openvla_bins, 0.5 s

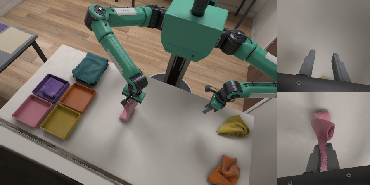R -43 48 928, -18 44 88, -89 -45 4, 12. L 392 96 966, -28 52 80, 52 -62 59, 34. Base. Camera 1049, 4 -50 -86

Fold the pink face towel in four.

160 153 141 134 114 137 19 128 128 128 128 128 128 79 128 128 128
